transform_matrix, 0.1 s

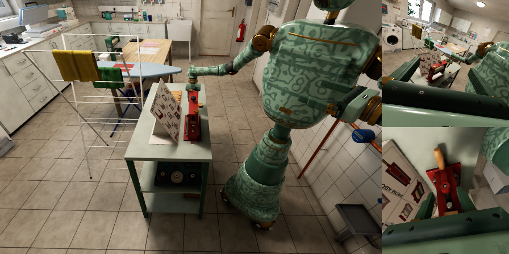R 141 -619 126, 42 39 -82, -67 74 1, 50. L 439 102 593, -21 -98 -7, -97 20 9, 110. Base. Camera 1022 149 834, -58 -51 -64, -68 74 2
right matrix: -0.611 -0.671 0.420 0.141 -0.545 0.741 0.392 -0.619 -0.574 0.011 -0.819 0.126; gripper: 0.050
left matrix: 0.074 -0.975 -0.210 0.439 -0.088 0.203 -0.975 0.102 0.993 0.091 -0.071 0.593; gripper: 0.110
base: 0.000 0.000 0.000

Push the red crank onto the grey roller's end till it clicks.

right matrix: -0.610 -0.673 0.419 0.123 -0.545 0.740 0.394 -0.636 -0.575 0.012 -0.818 0.161
left matrix: 0.074 -0.975 -0.210 0.438 -0.088 0.203 -0.975 0.102 0.993 0.091 -0.071 0.593
base: 0.000 0.000 0.001
